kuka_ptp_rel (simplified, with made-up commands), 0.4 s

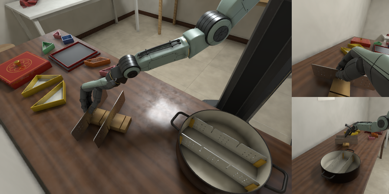R joints 9 36 45 -15 -29 60, 872 -121 80, 48 26 -84, 63 -76 13, 0, tips 19 47 149, 28 66 150, 5 67 150, -16 66 146. Torso joints 688. Base. Camera 819 353 596, -28 -60 -75, -89 45 -3

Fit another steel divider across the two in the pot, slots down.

PTP_REL {A1 0.02, A2 -0.40, A3 1.68, A4 0.62, A5 -1.21, A6 -0.71}
GRIP(0.0)
SET_thumb({thumb_x 1.4, thumb_y 12.7, thumb_z -4.6})
SET_index({index_x -1.0, index_y -6.0, index_z -2.4})
SET_middle({middle_x -0.1, middle_y -1.6, middle_z -1.0})
SET_ring({ring_x -0.2, ring_y 0.5, ring_z -0.5})
